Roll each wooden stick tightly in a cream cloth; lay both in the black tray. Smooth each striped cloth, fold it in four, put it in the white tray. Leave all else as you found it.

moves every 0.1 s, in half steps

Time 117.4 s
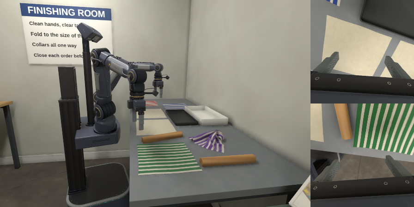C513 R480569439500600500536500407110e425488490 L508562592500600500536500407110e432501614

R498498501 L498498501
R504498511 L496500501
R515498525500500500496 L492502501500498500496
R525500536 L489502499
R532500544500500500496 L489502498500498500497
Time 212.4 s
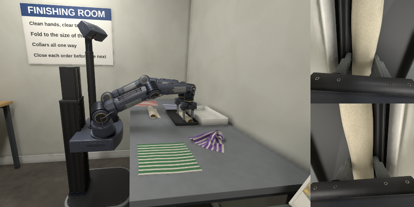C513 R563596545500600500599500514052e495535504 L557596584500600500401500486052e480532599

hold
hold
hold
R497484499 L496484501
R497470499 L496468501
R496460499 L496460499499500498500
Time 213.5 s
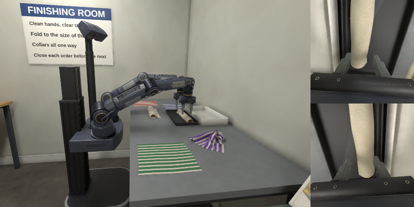C513 R559585547500600500599500514055e492530505 L553585586500600500401500486053e475524601

R416486539 L416486539
R405488545500500500503 L405490543500500500504
R402492546 L402492546
R405494543500500500504 L403494544500500500503
R407498542 L407498542
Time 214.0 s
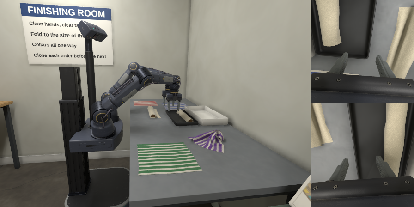C513 R537583557500600499599500514066e483515500 L531583597501600500401501486066e454504615

R412500540500500500504 L412500540501500502504
R410504541e480480503 L410502541
R409504542501500502503 L408504540499500503503
R414506538 L414508538
R419510536 L421510535
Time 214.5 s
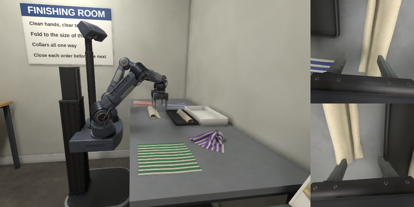C513 R513584569500600499599500514073e476508502 L507584608500600500401500486073e433495622

R432516530 L432516530
R444524523 L443522524
R467538514 L465536514
R483548506 L481548506
R492542503 L492542501
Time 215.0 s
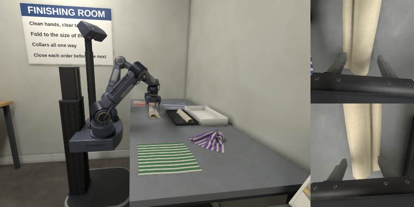C513 R498593576500600499599500514073e475508506 L492593615500600499401500486073e426494625

R496530499 L496530499
R499518498 L499518498
R499512498 L499512498
R497506499 L499506498
hold
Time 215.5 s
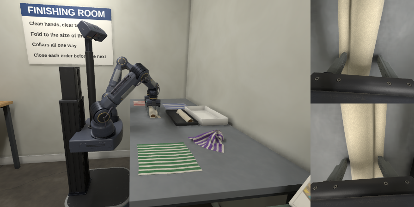C513 R498598576500600499599500514073e476509507 L492598615500600500401500486073e428495625

hold
L497498499
hold
R499500496
R501500496
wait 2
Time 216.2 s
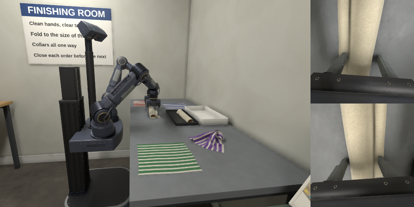C513 R498598575500600499599500514073e476509507 L492598615500600500401500486073e428495625

R497498499
hold
R497498499502500499497 L499498498502500499497
R497498499
R496498499 L497498497
R496496499500500500497
L497498499499500498497
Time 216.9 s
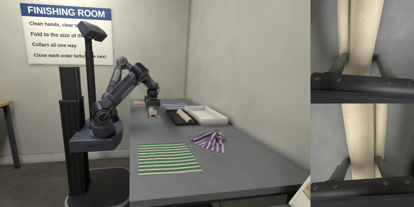C513 R498598576500600500599500514067e476509507 L492598615500600500401500486070e428494625

R497498499500500500497
L499498498500500500497
R497500499502500499497
L499498498500500500497
R499498498500500500497
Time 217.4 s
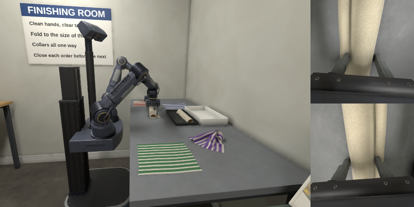C513 R497598576500600501599500514061e476509506 L492598615500600500401500486061e428494625

hold
hold
R497498499500500500497 L497498499500500500497
hold
R500498500499500498497 L499500498502500499497
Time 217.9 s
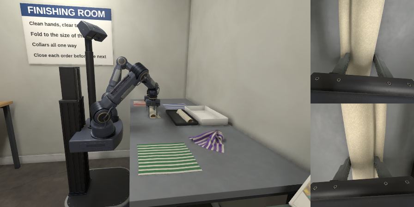C513 R497598576500600500599500514055e476509506 L492598615500600500401500486058e428494625

hold
R499500498500500500497 L497498499500500500497
hold
R497498499502500499497 L499498498500500500497
R497498499
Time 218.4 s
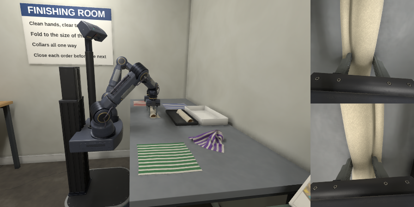C513 R497598576500600500599500514046e476509507 L492598615500600500401500486049e428494625

R499498498500500500497 L499498498500500500497
hold
R497500499500500500497 L498498501500500500497
hold
R497498499500500500497 L497498499500500500497
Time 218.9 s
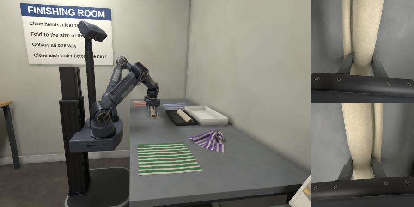C513 R497598576500600500599500514040e476509506 L492598615500600500401500486043e428494625

hold
R499500498500500500497 L499500498500500500497
hold
L499500498500500500497
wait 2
R499490498 L497492499
R499482498 L499482498
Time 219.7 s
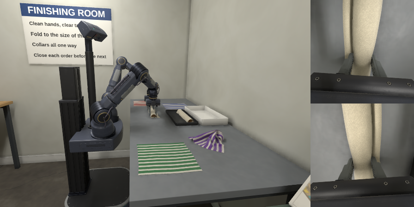C513 R498597576500600500599500514039e476509506 L492598615500600500401500486040e428494625

R502474499 L501474497
R504470499 L501472497
R503472497 L503472497500498500500
R506476494 L506474494
R519476481 L517476482
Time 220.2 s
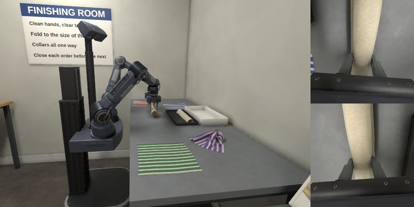C513 R499590575500600500599500514039e474507505 L494590614500600500401500485040e425493624

R529478467 L529478467
R536482452 L537482454
R541484446 L541484446
R538490445 L538490445
R533496447 L533496449
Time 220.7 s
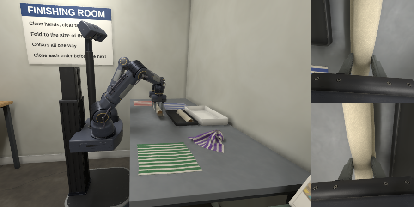C513 R510587562500600500599500514039e474506496 L504587601500600500401500485040e434495621

R532498445 L533498447500500500500
R531498443 L532498445
R529500444 L529500444
R528500446 L526500447
R524500454 L525500456
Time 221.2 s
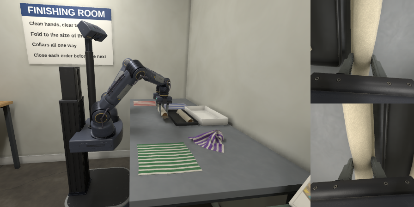C513 R518587547500600500599500514039e473505487 L513587586500600500401500486040e445498615

R521500461 L523502463
R519504468e509510482 L519504470
R517508475 L515506476
R511508482 L511508482
R508506487 L508508487
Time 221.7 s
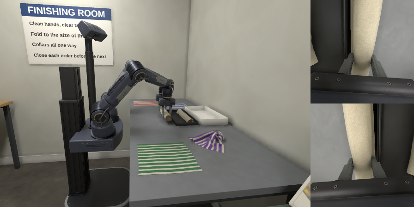C513 R523589540500600500599500514039e474507483 L517589579500600500401500486040e451501611

R504504492 L504504492
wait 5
R498498501
hold
hold
R505498502 L507498502
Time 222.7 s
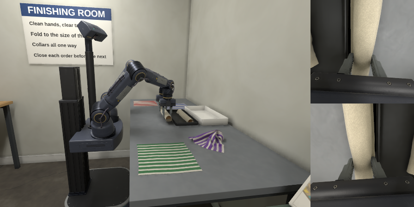C513 R523589539500600500599500514039e474507482 L518589579500600500401500486040e452501610

R514498504 L516498503
R523498505 L522498503
R525498504 L525498504
R529498505 L529498505
R531500504500500500500 L531498504
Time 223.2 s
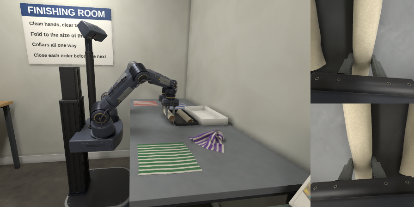C513 R529589540500600500599500514039e478510485 L523589580500600500401500486040e456504609

R532500506 L531500504
R532498506 L532498506
R529498505500500500500 L529498505
R528498503 L528498503
R527500504 L527498504
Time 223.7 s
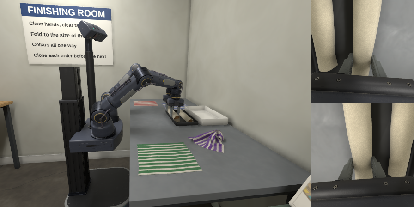C513 R539590542499600500599501514039e483515489 L533589581500600500401500486040e462509607

R525500504 L525500504
R523502505 L523500505
R518502504 L520504504
R513510502 L515508501
R509514501 L509514501
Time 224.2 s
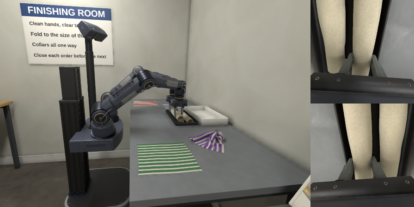C513 R545591543500600500599500514039e486519492 L539591582500600500401500486040e467514606

R506514500 L506514500
R504512501 L504512501
R503510501 L502510499
R500506500 L500506500
L500502500
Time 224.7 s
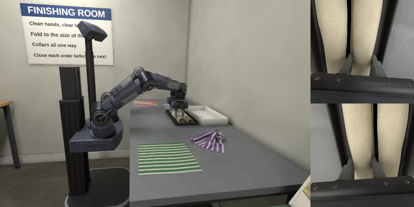C513 R546595543500600500599500514039e488521493 L541595582500600500401500486040e468515606

R498500501
hold
hold
R500498500 L500498500
R504498501 L504498501
R508500499 L508500499
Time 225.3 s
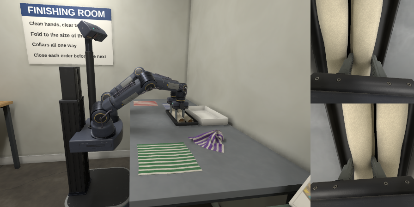C513 R547595543500600500599500514039e488522493 L542595582500600500401500486040e469516606

R508500499 L509500501
R509498501 L509500501
R509498501 L509500501
R509500501 L509500501
R509500501 L509500501
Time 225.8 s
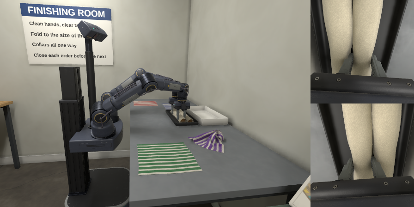C513 R550595543500600500599500514039e489524495 L544595583500600500401500486040e471518605

R507500502 L507500502
R504500501499500498500 L504498501
R502498499 L502498499
L500498500
hold
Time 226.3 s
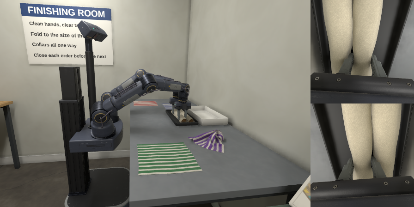C513 R552595543500600500599500514039e490525496 L546596583500600500401500486040e472520604

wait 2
R497500499
R497502499 L496500501
R497502499 L496502501500502500500
hold
R497500499
R497500499
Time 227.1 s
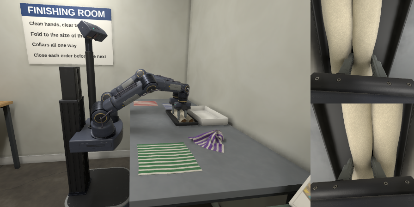C513 R551596543500600500599500514039e490525496 L546596583500600500401500486040e472520604

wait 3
R497500499500500500503 L496500499500500500503
R496500499500500500508 L496500499500500500508
R496498499 L496500499
R496498499500500500504 L496500499500500500511
R496498499 L496498499
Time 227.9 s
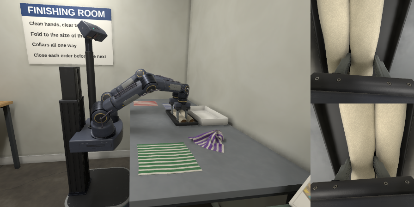C513 R551596543500600500599500514050e490524495 L545596583500600500401500486051e472519605

L496498499
hold
hold
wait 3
R497492499 L497492499
R497484499 L497484499
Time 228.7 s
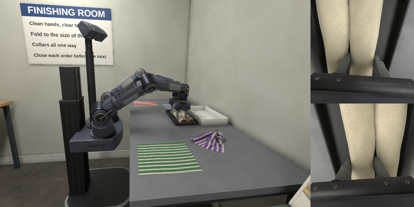C513 R551596543500600500599500514050e490524495 L545596583500600500401500486051e471519605

R496476499 L497476499
R496472501 L496474499
R496470501 L496470499
R496470499 L496468499
R491466499 L493466498
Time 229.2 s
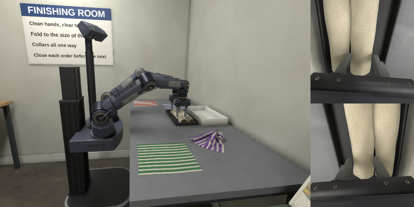C513 R550589543500600500599500514050e488522495 L544589583500600500401500486051e470517604

R487464498 L489464498
R482464498 L482464498
R482470498 L482470498
R489482498 L489482499
hold
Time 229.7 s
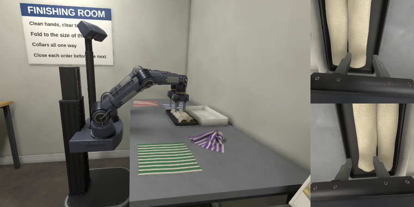C513 R547581543500600500599500514050e485518494 L541581582500600500401500486051e466513605

hold
hold
hold
R498498501 B500505500
B500514500
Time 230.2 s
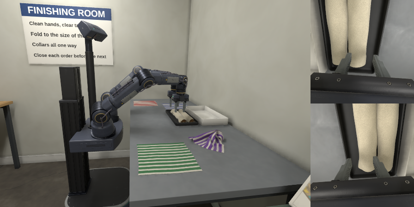C513 R547581544500600500599500514050e485518495 L541581583500600500401500486051e466513605

L497500503499500498500 B500524500
B501534500
B501543500
B501551500
L497498503 B500556501
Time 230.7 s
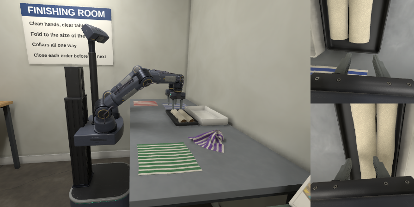C513 R544581566500600500599500514050e483518515 L538581606501600500401501486051e464513625

B500561501
B501565500
B501568500
B501569501
B501566501
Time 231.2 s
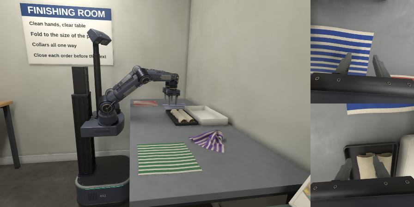C513 R539581602500600500599500514050e478518550 L534581642501600500401501486051e459513660

B501564500
B501560500
B501554501
B500547501
B500538500
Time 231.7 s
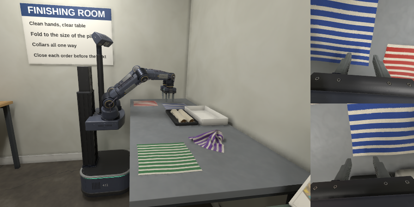C513 R535581632500600500599500514050e474518581 L530581672501600500401500486051e455513692

B501529500
B501520500
B500510500
hold
hold
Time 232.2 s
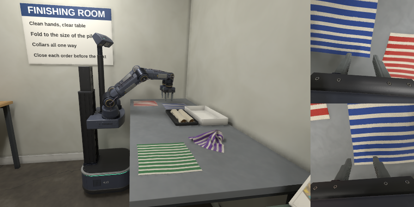C513 R535581639500600500599500514050e473518590 L529581678501600500401501486051e454513701

hold
hold
hold
hold
R479500507 L479500505
R458500514500500500496 L460500512500500500496
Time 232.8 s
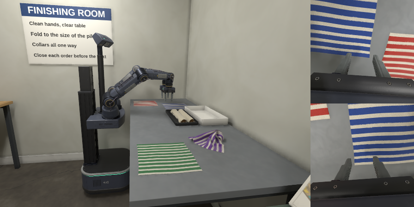C513 R533581639500600500599500514050e472517590 L527581679500600500401500486051e452511701

R441500520 L443500517
R432502523500500500494 L432502519500500500494
R423502528 L425502521
R419502530500500500496 L421502523
R415504529 L416502526
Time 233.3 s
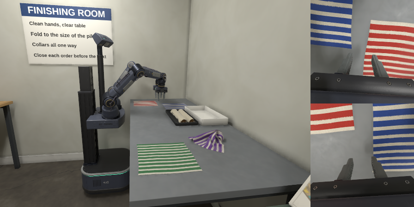C513 R517582645500600500599500514042e465509587 L511582684501600500401501486045e438501709

R411504530 L412504526501500502495
R415504529 L414504525
R414506532500500500495 L414506525
R411508530 L412506528
R407508530 L407508530500500500495
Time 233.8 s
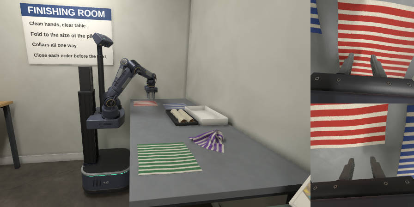C513 R491584655501600500599499514037e457502588 L486584692500600500401500486040e418493716

R403510531 L403510531
R399512532501500502496 L400512530
R402514529 L402514529
R410516527 L410516528
R427518521e494496519 L427518521
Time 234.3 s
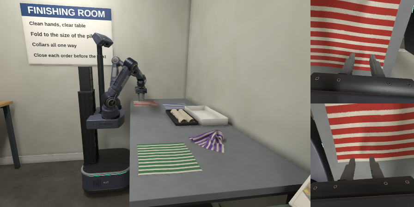C513 R465588663500600500599500514033e451498593 L460588700501600500401501486035e394490718

R444518515e499500515 L441518514501500502497
R461520509 L461520509
R472522503 L472520505
R479524501 L480522503
R483524499 L484524501
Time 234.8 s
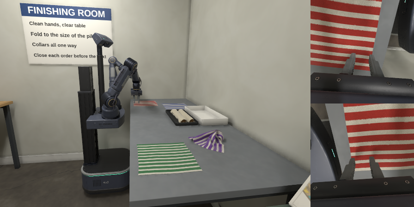C513 R454594666500600500599500514033e451498597 L449594703500600500401500486032e387490718

R487520500 L487520500
R490516501 L489516499
R494508500 L493508498
hold
hold
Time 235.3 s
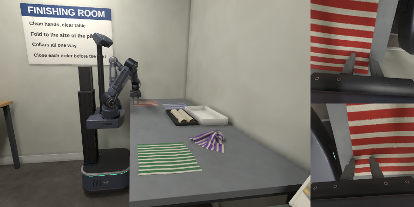C513 R453598666500600500599500514033e451499599 L447598703500600500401500486032e388490718

hold
hold
R500500500 L502500499
R502502499 L502502499
R501504497 L502506499
R499506498 L500506500
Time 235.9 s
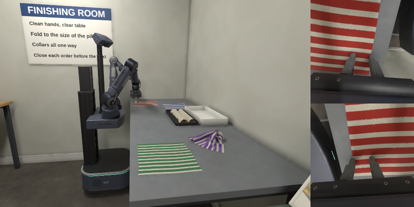C513 R453598666500600500599500514033e452499600 L448599703500600500401500486032e389490718

hold
R497502499500500500497 L497502499
hold
hold
R497502499500500500490
hold
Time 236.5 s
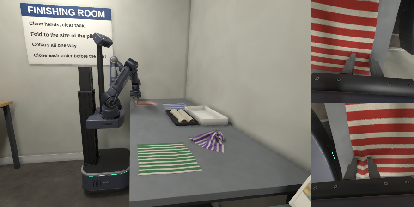C513 R453599666500600500599500514022e452499600 L448599703500600500401500486031e390490718

R499502498499500498510
hold
hold
hold
hold
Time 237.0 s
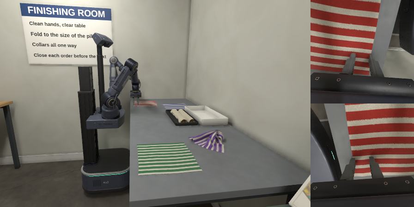C513 R453599666500600500599500514032e452499600 L448599703500600500401500486032e390490718

R500502500500500500493 L500502500500500500496
R502504499500500500490 L502502499500500500490
R504504499 L504502499500500500490
R504504499500500500490 L504502499500500500490
R504504499 L504502499
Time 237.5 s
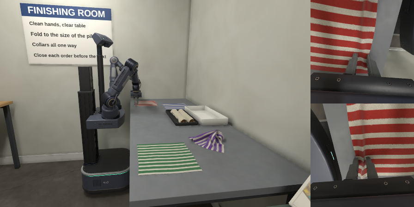C513 R454599666500600500599500514017e452499600 L449599703500600500401500486022e391490718

R504504499500500500497 L504502501
R504504499 L504502501499500498494
R504504499499500498497 L502502499500500500493
R504504499 L502502499
R504504499500500500496 L504502501500500500497
